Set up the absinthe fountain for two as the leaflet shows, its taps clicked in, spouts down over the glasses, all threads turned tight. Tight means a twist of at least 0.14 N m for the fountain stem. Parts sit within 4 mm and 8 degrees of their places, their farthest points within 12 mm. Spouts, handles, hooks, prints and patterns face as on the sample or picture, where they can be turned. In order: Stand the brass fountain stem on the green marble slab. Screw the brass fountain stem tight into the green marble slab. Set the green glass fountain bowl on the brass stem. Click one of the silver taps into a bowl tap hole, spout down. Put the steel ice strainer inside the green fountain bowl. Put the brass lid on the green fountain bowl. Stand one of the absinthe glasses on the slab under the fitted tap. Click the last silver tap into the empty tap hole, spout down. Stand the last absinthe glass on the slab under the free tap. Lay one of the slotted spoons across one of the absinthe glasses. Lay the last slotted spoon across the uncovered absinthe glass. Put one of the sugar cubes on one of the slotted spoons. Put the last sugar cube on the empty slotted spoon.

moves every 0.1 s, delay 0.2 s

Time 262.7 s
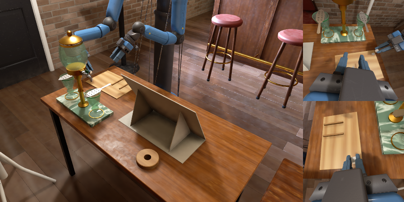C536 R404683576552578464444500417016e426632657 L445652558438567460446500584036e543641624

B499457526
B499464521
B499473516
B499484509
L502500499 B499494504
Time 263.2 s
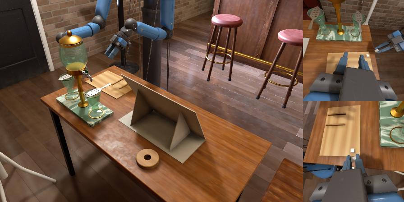C536 R393683582555578470453500412016e408632664 L436652568442567453437500578036e527641643

B500493504
B500483510
B500470516
B501460521
B501452525
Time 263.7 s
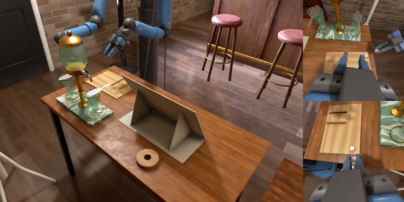C536 R392683582556578472456500410016e402632665 L435652569443567452435500576036e522641649

B502446529
B502445530
B502446530
B501449529
B501454527
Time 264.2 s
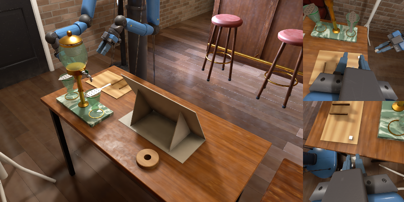C536 R378683586559578477465500407016e381632670 L422652578449567446428500569036e502641665

B501461522
B501469517
B501479511
B500491505
hold
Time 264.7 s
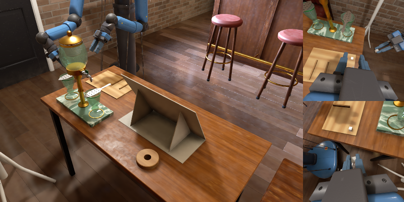C536 R366683588561578483473500404016e362632671 L411652584454567442422501562036e483641678

hold
hold
hold
hold
hold
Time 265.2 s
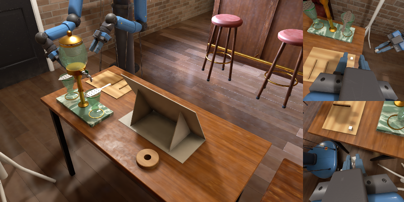C536 R366683588560578484474500403016e360632671 L411652584454567441421500562036e482641679

hold
hold
hold
hold
R499503500 L499502500
